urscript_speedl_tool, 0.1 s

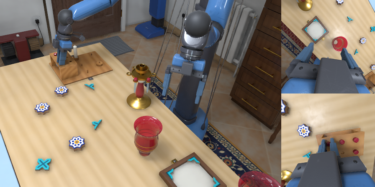R -341 740 1092, -20 97 -14, -57 0 82, 16. L 167 528 630, -10 94 -33, -96 0 28, 94. Base. Camera 843, 5 64 76, 100 -7 0

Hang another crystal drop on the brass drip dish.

speedl(in_tool([0.018, -0.004, -0.064, 0.00, 0.00, 0.00]), a=5) # right
rq_move(219) # right
speedl(in_tool([0.000, 0.000, 0.000, 0.00, 0.00, 0.00]), a=5) # left
rq_move(0) # left
set_base([0.000, 0.000, 0.00])
